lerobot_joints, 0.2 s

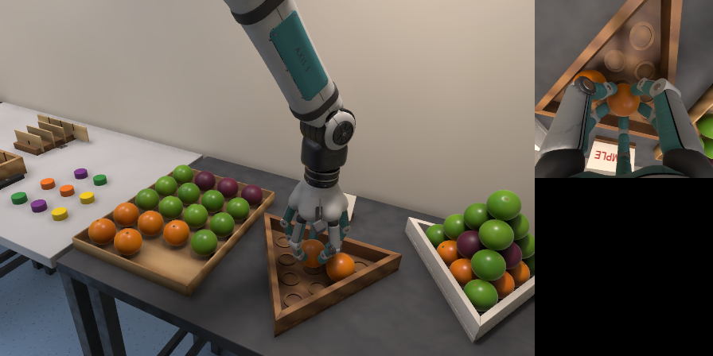R joints 7 65 80 0 35 -86, 660 -70 914, 0 0 -100, 18 98 0, 45, tips 0 -30 146, 28 -8 146, 18 25 146, -19 25 146, -29 -10 146. Torso joints 892. Base. Camera 194 -467 1404, 57 66 -49, 77 -64 4
{"j1.pos": 6.7, "j2.pos": 64.7, "j3.pos": 79.9, "j4.pos": 0.1, "j5.pos": 35.2, "j6.pos": -86.2, "grip.pos": 28, "thumb_x.pos": 0.0, "thumb_y.pos": -30.2, "thumb_z.pos": 146.4, "index_x.pos": 27.6, "index_y.pos": -8.3, "index_z.pos": 146.4, "middle_x.pos": 17.8, "middle_y.pos": 24.5, "middle_z.pos": 146.0, "ring_x.pos": -18.5, "ring_y.pos": 24.9, "ring_z.pos": 146.1, "little_x.pos": -29.4, "little_y.pos": -9.7, "little_z.pos": 146.5, "t1.pos": 891.6, "forward.pos": 0.0, "left.pos": 0.0, "turn_left.pos": 0.0}

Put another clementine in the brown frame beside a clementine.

{"j1.pos": 6.7, "j2.pos": 66.0, "j3.pos": 79.1, "j4.pos": 0.1, "j5.pos": 34.6, "j6.pos": -86.2, "grip.pos": 20, "thumb_x.pos": 0.0, "thumb_y.pos": -27.2, "thumb_z.pos": 145.4, "index_x.pos": 23.6, "index_y.pos": -7.3, "index_z.pos": 145.4, "middle_x.pos": 15.8, "middle_y.pos": 21.5, "middle_z.pos": 145.0, "ring_x.pos": -16.5, "ring_y.pos": 21.9, "ring_z.pos": 145.1, "little_x.pos": -25.4, "little_y.pos": -8.7, "little_z.pos": 145.5, "t1.pos": 891.7, "forward.pos": -0.2, "left.pos": 0.1, "turn_left.pos": 0.0}
